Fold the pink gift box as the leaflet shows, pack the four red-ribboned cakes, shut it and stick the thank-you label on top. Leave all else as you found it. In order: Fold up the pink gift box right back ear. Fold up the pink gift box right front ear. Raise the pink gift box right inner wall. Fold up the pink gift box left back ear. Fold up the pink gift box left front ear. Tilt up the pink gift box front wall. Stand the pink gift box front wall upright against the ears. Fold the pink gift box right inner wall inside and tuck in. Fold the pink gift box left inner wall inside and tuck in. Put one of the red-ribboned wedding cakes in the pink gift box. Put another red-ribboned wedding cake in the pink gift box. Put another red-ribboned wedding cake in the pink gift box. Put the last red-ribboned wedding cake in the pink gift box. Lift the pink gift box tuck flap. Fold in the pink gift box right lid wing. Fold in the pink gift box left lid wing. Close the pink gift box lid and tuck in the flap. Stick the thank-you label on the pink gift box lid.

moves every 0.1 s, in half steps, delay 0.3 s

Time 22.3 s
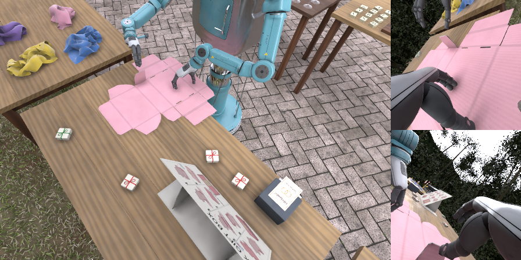C556 R438695481518571432519429432063t515508625i521586625m504585625e462667586 L495721471507600502596493526083t515502624i521404625m504404625e581669441

R555532586500482500500
R558534583500482500500
R559534582499482498500e529486549
R559536580499482498500e526484546
R557544575500482500500
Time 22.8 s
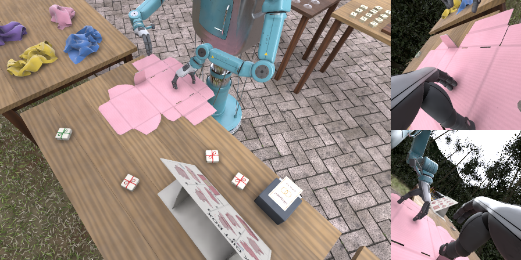C556 R449699506524571434525429434063t515508625i521586625m504585625e470664606 L496721471507600502596493526083t515502624i521404625m504404625e581669441

R550552564502484499500
R537558535502490499500
R524564508
R513568491
R509564486
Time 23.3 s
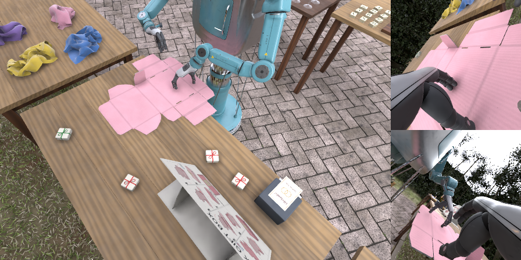C556 R464709526534571438534429438063t515508625i521586625m504585625e477662617 L496721471507600502596493526083t515502624i521404625m504404625e581669441

R506540489 Lm501499500
R503516497
R500502500
L503510501m501499501
hold
